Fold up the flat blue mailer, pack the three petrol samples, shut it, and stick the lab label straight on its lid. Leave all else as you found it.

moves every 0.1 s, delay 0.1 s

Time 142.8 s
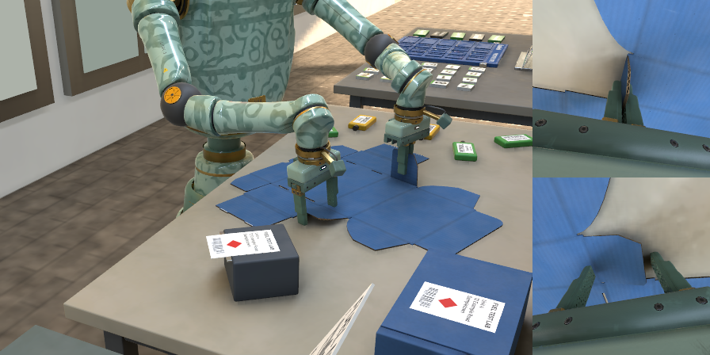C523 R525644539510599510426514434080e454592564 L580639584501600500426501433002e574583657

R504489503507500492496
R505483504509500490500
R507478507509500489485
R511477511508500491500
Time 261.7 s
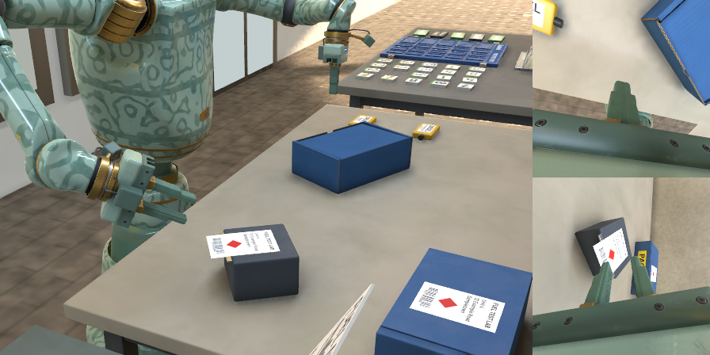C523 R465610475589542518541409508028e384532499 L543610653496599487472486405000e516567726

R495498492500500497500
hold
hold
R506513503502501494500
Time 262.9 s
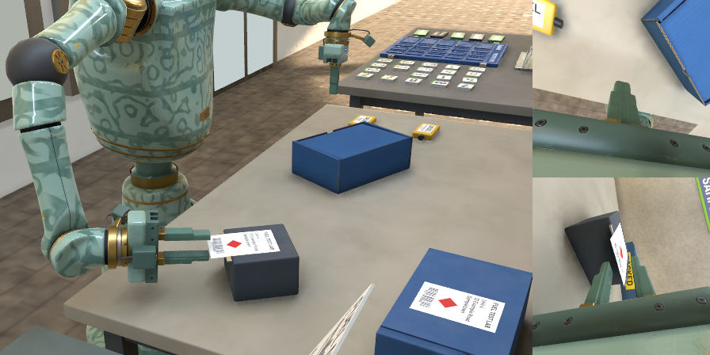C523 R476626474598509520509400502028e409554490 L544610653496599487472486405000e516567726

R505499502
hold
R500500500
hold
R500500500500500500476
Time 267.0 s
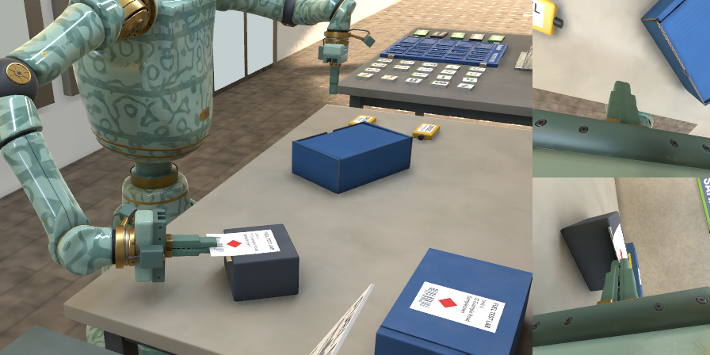C523 R478626475598509520509400502000e393564496 L543610653496599487472486405000e516567726

R498495499e489508508 L504498493500506498500
R496489499e490495504 L508498486500511497500
R492478501500501502500e483482503 L509498483500513497500
R491468504499500504500e475475507 L509497483499514496500
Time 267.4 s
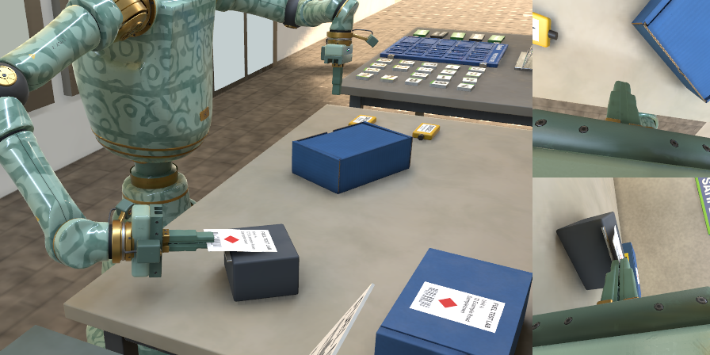C523 R477622474598510519510400502000e387566500 L546610648497599487461487409000e518567722

R498471514499499506500e475483511 L508497484499514496500
R510480524499499507500e479491512 L509497483500514496500
R521489532498500507500e486499510 L510497483500514496500
R527495537498500507500e495504505 L510497482500514497500
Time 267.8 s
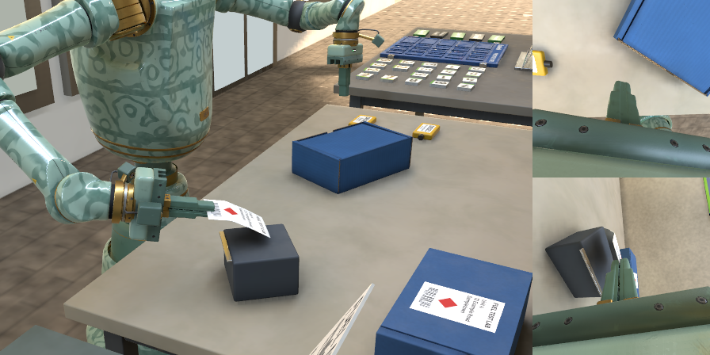C523 R478612482596520520520402504000e377558504 L550608641500599487442490419000e522569714

R530495540498499507500 L510497483499514497500
R530497541499499507500 L509498483499514496500
R529498541499499507500 L509497483500514496500
R529498541498499508500 L509497483500514496500
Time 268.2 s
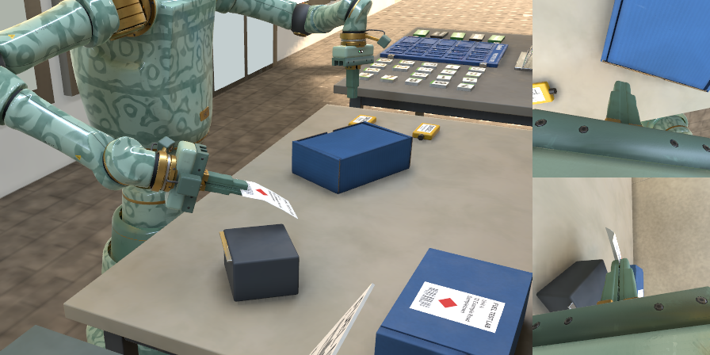C523 R492610500593531520530405506000e378558503 L554607633502599486425493434000e525570706

R529498540498499508500 L509497483500514496500
R529498540499499508500 L509497483501513496500
R524498532499500506500 L508498486501510497500
R517499524499500504500 L506498490500508498500
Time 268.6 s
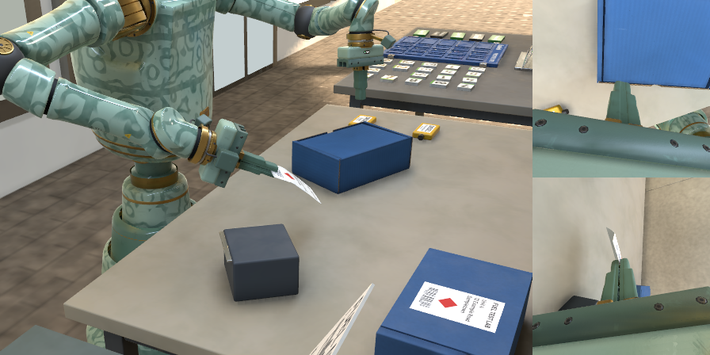C523 R505609518588542520541409509000e390555496 L558606626505599487413498451000e527571698

R513498520499500503500 L504498492500507498500
R513498520499500503500 L503498492500507498500
R512499517499501502500e522500494 L504499494500506498500
R510499512e513506497 L503499495500504498500
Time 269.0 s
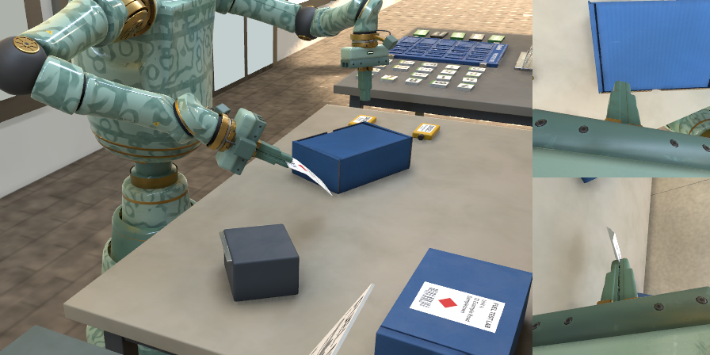C523 R511609526587547518545411510000e401554491 L561606622506599487408500461000e528571693

R508499512500501499500e508513500 L502499495500503499500
R507499512500502499500e505520503 L502498495500504499500
R507499512500502500500e504522504 L502498495500504499500
R508499513 L502499496500504499500
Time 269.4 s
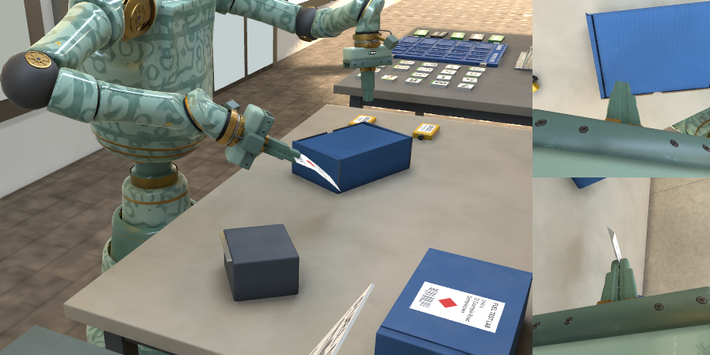C523 R515609531587546515545411509000e405560491 L562605619507599486406502467000e528571690

R508499513500501500500 L503499496500504499500
R513499520500504499500 L504499492500507498500
R521499531500508497500 L507497486500511497500
R526498539499509496500 L509497483501513496500
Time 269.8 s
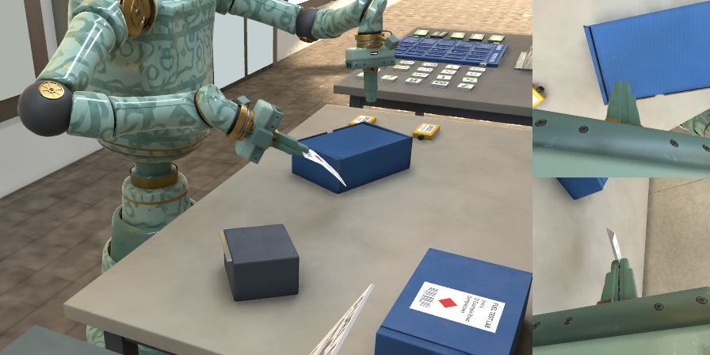C523 R520609539588545511545411507000e409573494 L564605616507599486403504476000e529571687

R528498542499510496500 L510497483501514496500
R527498541500510496500 L510497484501514496500e499501478
R526498541500510495500 L509497483501514496500
R526498540500510495500 L508497483501513496500
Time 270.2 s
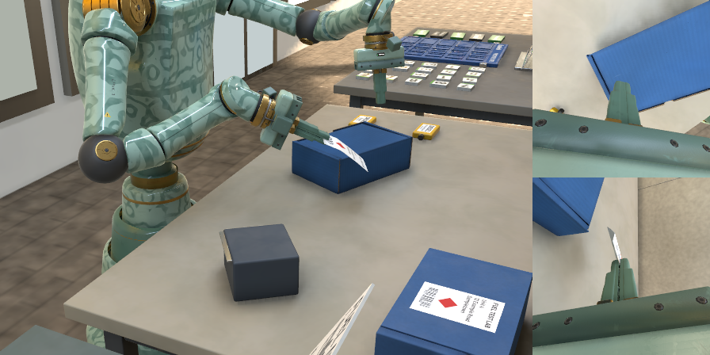C523 R532608557592540497540408501000e424602514 L568604609510599486400509497000e529571678

R527498541500510496500 L509497483501513496500
R527498541500510496500 L510497483501514496500
R526498541500510496500 L510497483502514496500
R525499541500510496500 L509496482502514495500
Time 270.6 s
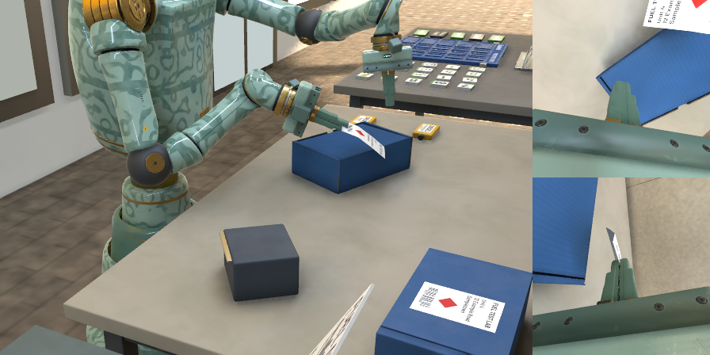C523 R545608576592534483534406496000e439616542 L572603601512598486403514519000e528569669

R526499541500510496500 L508496483501514495500
R526499542500510496500e529493550 L506497488500510497500
R526499541500510496500e532487544 L503499495
R518500530500507497500e523488530
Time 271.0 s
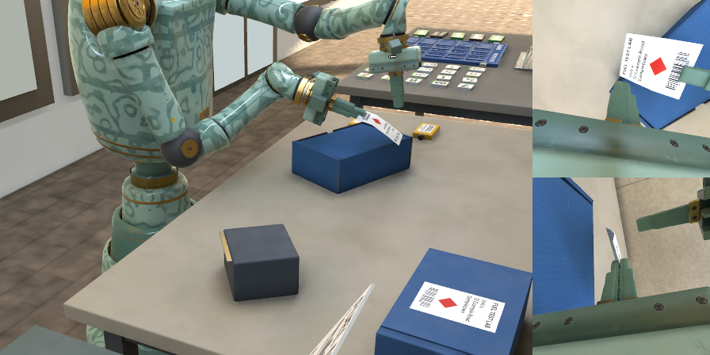C523 R557607594591528468527404491000e452616566 L576602595514598485408519536000e527565661

R507501513500503498500
hold
hold
hold
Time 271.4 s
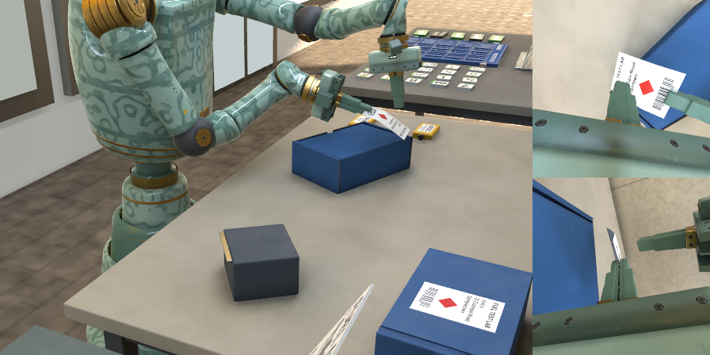C523 R560607600590526464524403490000e458613575 L576602594515598485408519535000e527565660

R500500500
hold
Re505498493
Re510496486
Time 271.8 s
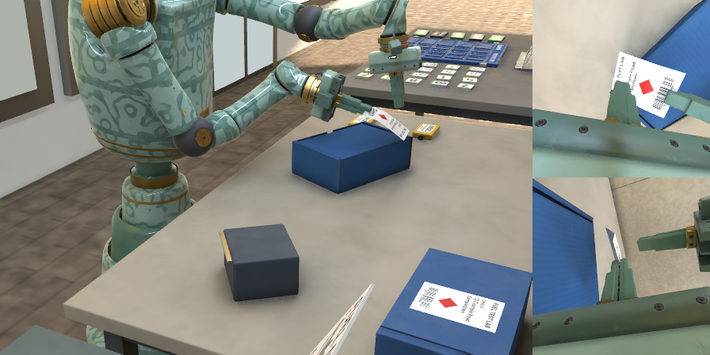C523 R560607600590526464524403490000e458613574 L576602595515598485408519535000e527565661

hold
hold
hold
hold
B499503497
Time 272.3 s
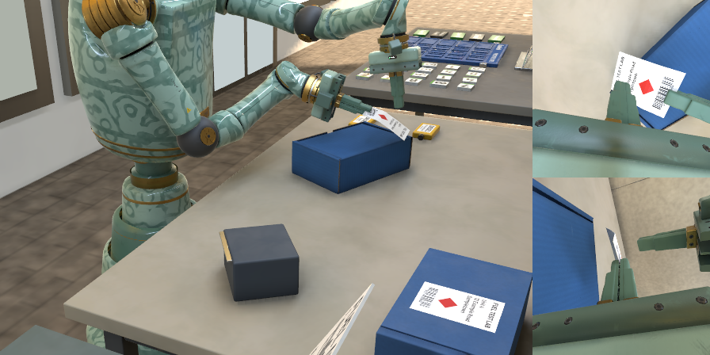C523 R560607600590526464524403490000e460612571 L576602595514598485408519535000e527566661

B497510489
B496519479
B495526470
B493533463
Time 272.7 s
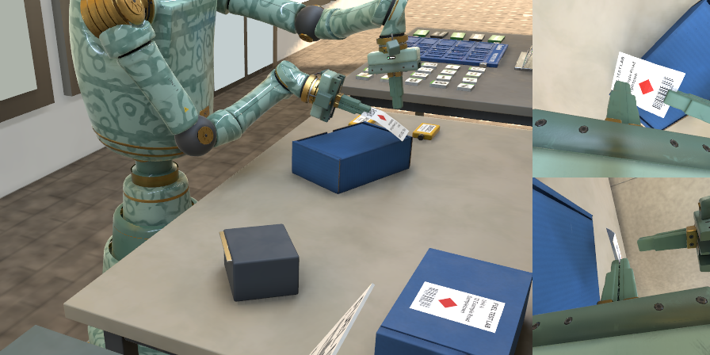C523 R559607599588526461524403489000e459612574 L575602594514598485410519538000e529566661

B492539456
B491544451
L500499501 B491547447
B491550445
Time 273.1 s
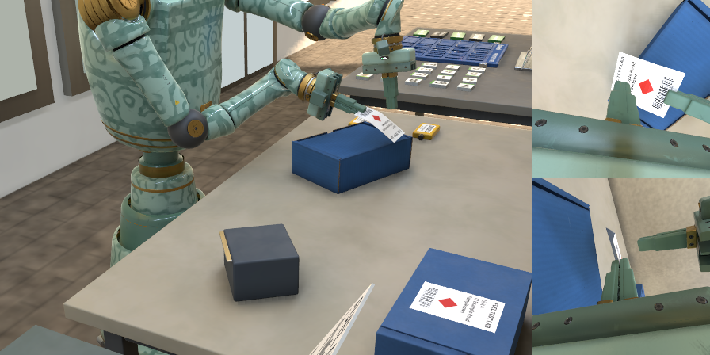C523 R556607599583526450522403486000e453612587 L570602591512598483415519550000e534565664

B491551444
B491550444
B491548446
B491545450
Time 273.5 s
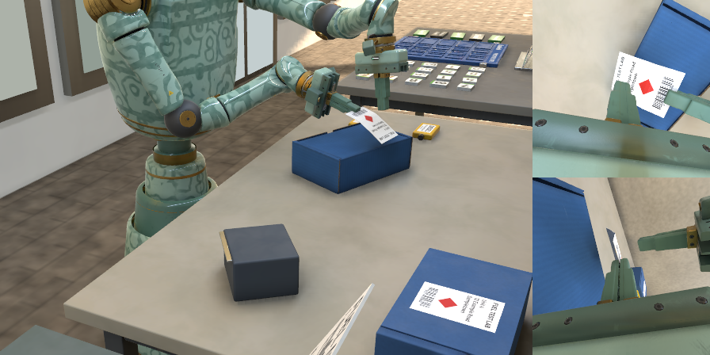C523 R552607599573526436519403483000e448612605 L565602589509598481425519564000e541565667

B492541454
B493535460
B494529468
B495522476
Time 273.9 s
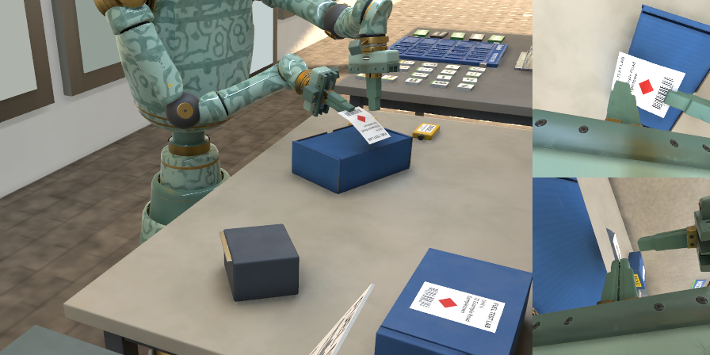C523 R548607600563526427517403480000e447612620 L560602588506598480435519574000e547565668

B497513485
B499505494
hold
hold
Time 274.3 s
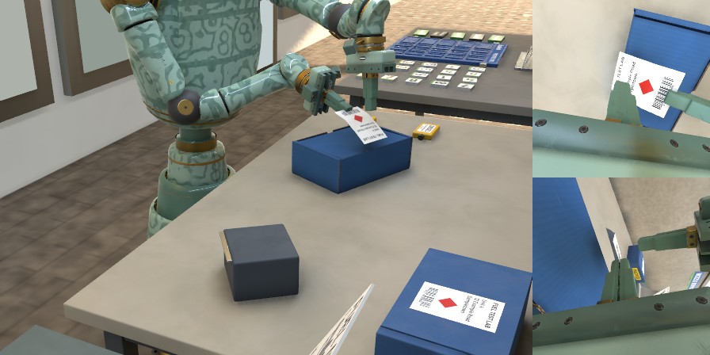C523 R547607600559526423516403479000e447612626 L558602588505598480439519577000e550565669

hold
hold
hold
hold
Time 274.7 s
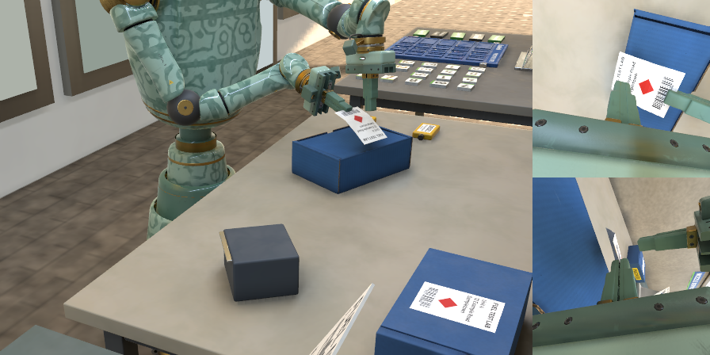C523 R547607600559526424516403479000e447612626 L558602587505598480439519577000e550565669

R501499509 L503499507
R503499517500499500500 L505499513
R502500514 L504500510
R498502506 L500502504500499500500
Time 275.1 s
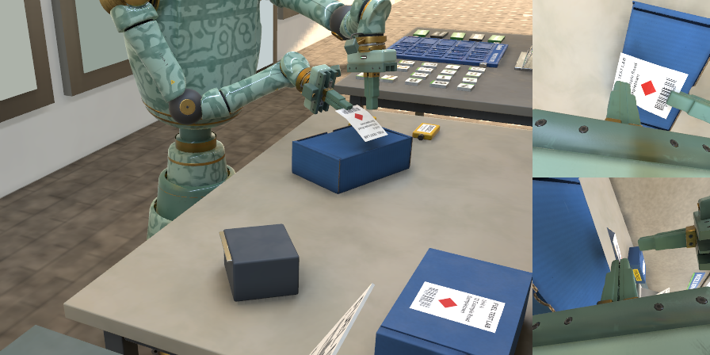C523 R548607604560526424516403479000e447612628 L560602591505598480439519577000e552567671

R496505503 L498505501
R495507505 L498508502
R495508507 L498513503
R495509507 L497519504
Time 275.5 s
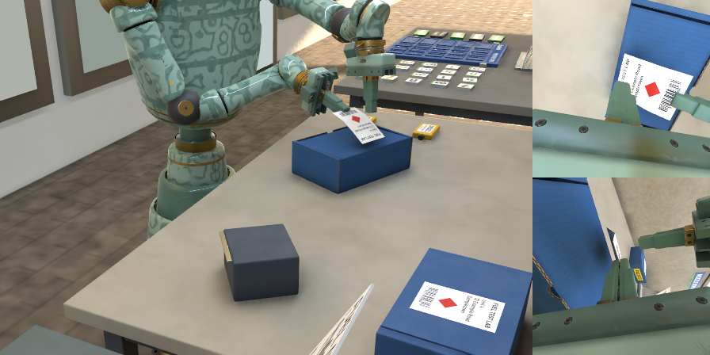C523 R546610606560526424516403479000e446613629 L559605592505598480438519576000e552568673

R495511506 L496523504
R496513505 L496525504
R496513505 L497524504
R496513505 L497522504
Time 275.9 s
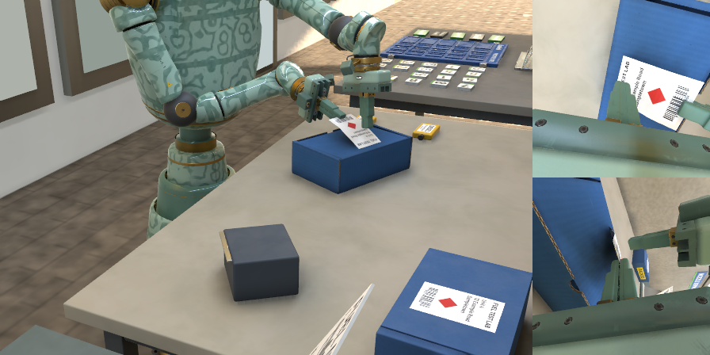C523 R544615609560526424516403480000e444614631 L558615593505598480438519576000e552574675

R497513504 L497517504
R498511503 L498512503
R499506502 L499506501
R499502501
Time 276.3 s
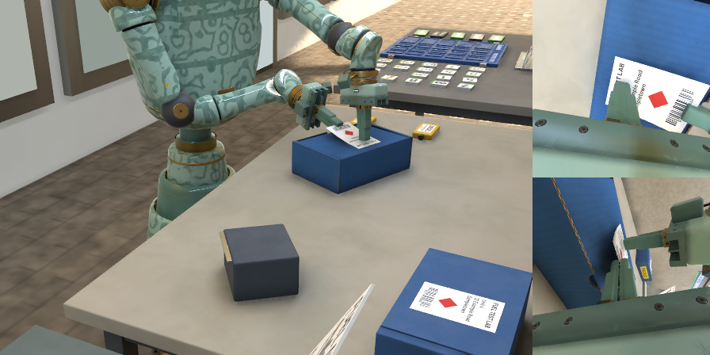C523 R543621610560526424516403480000e442615632 L557622594505598480438519576000e551579677

hold
hold
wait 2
L500500500
L500502500
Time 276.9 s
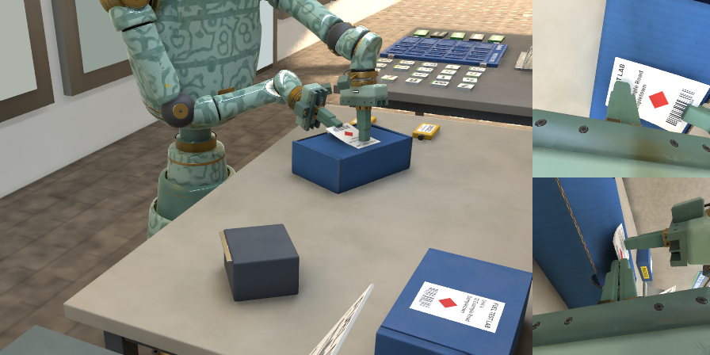C523 R543621610560526424516403479000e441615632 L557622594505598480438519576000e551579677

L500503500
L500504500
L500504499
L500504499
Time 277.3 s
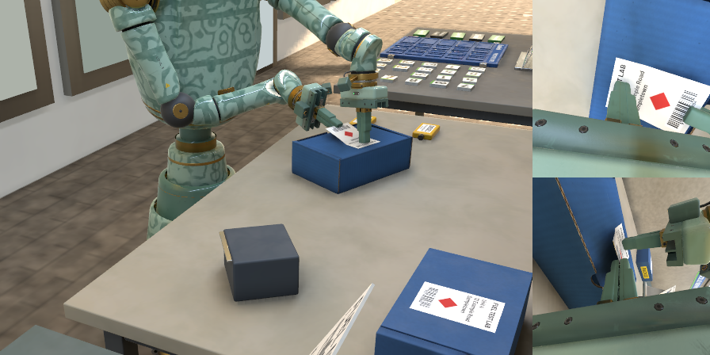C523 R543621610560526424516403480000e442615632 L557624594505598480438519576000e550579677

L500504499
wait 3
R500500500500500500511
hold
hold
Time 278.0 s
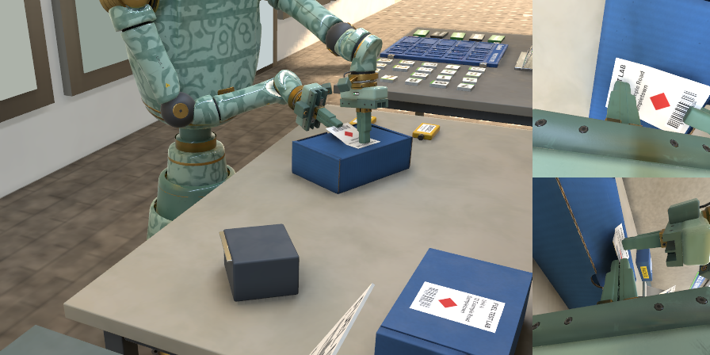C523 R543621610560526424516403480002e442615632 L557624594505598480438519576000e550579677

hold
R496498505
R488496514
R481494520e487506509 L500501499
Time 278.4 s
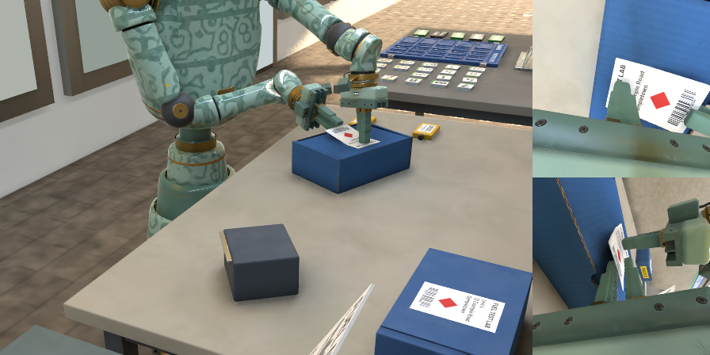C523 R543621611560526424516403480011e441615632 L557624594505598480438519576000e550579677

R479492518500500500503 L500496500
R478491507500500500510 L493494508
R477490493 L482497522
R478490482500500500511 L481504524
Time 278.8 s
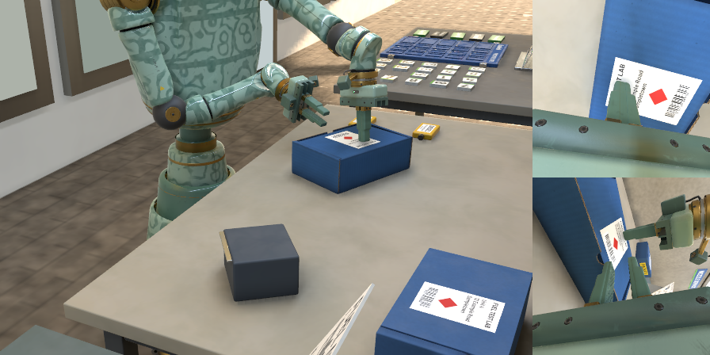C523 R534617618560526424516404479021e434618635 L556622595505598480438519576000e551579678

R478491473 L490509513
R478492469499501499511 L497508503
R478492468e479499476 L499505500
R479492469500500500517e480498475
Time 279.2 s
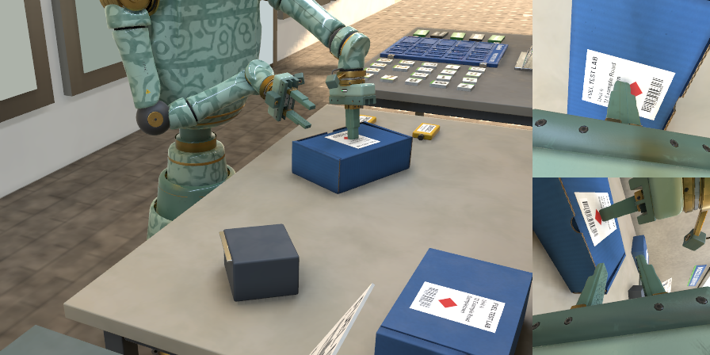C523 R524613607560526424516403480043e425620628 L551624602506598479438520576000e553583684

R479492468e479497477
R484493475e484497484 L499502500
R492496489e493498493 L499496500
L492495508
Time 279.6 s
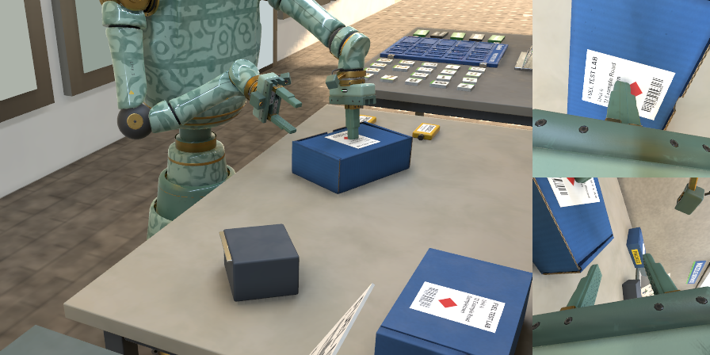C523 R515610594560526424516403480060e416618619 L551624602506598480438519576000e553583684

R500500501 L482498523
L481503525
L490507513
L498508503
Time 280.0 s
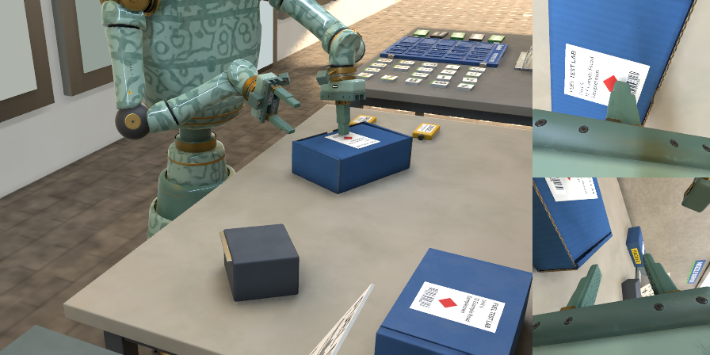C523 R515610594560526424516403480060e415618618 L545623609506598479438520576000e555585690

L500505500
hold
hold
hold
L503488502
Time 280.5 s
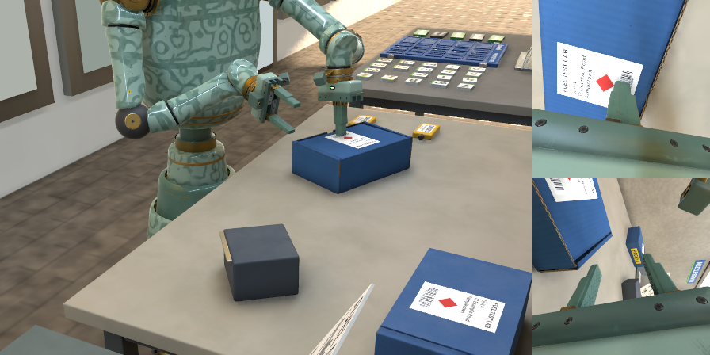C523 R515610594560526424516403480060e415618618 L545624609506598480438520576000e555586690

L507473505500500500510
L514468511500500500508
L521473517500500500516
L527479521
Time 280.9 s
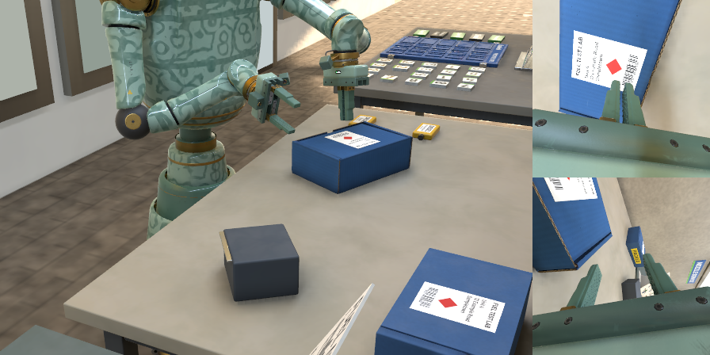C523 R515610594560526424516403480060e415618618 L549614613506598480438520576006e559581692

L530482523500501500526
L531482524e513491523
L531482524501500500523e512491522
L530484525e512489522
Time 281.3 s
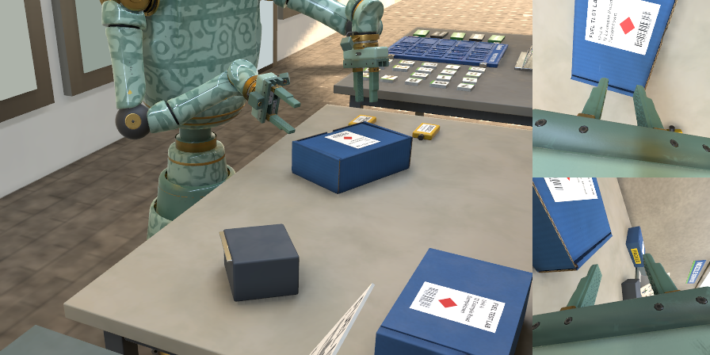C523 R515610594560526424516403480060e415618618 L563606623506598479439520577052e566576702

L528485523e510489521
L518490514
hold
hold
